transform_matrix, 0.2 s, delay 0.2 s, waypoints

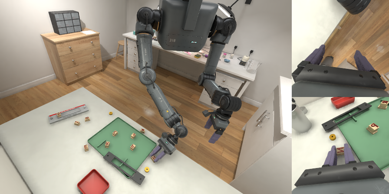R 576 -164 825, 43 -68 -60, -85 -53 0, 25. L 520 125 977, 8 -12 -99, -98 19 -10, 94. Base. Camera 973 -303 1580, -77 10 -63, 5 99 10
right matrix: 0.317 -0.847 0.426 0.576 -0.505 -0.531 -0.680 -0.164 0.803 0.000 -0.596 0.825; gripper: 0.025
left matrix: -0.204 -0.976 0.076 0.520 -0.974 0.195 -0.118 0.125 0.100 -0.098 -0.990 0.977; gripper: 0.094
base: 0.000 0.000 0.000

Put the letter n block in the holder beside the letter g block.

right matrix: 0.314 -0.850 0.422 0.575 -0.507 -0.527 -0.682 -0.166 0.803 0.000 -0.597 0.846; gripper: 0.021
